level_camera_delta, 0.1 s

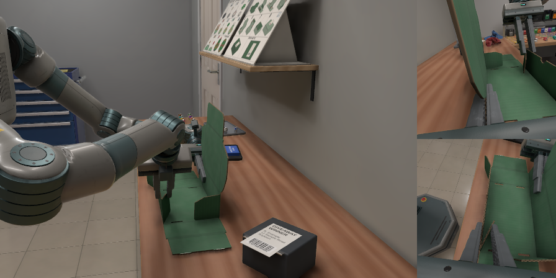R -125 420 965, -11 82 56, 98 0 20, 20. L -10 449 1144, 18 29 -94, -98 -5 -20, 3. Base. Camera 1298, 0 27 96, 100 1 0

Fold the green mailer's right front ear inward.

R504470483500500500499 L500501499500500500498 B500500500
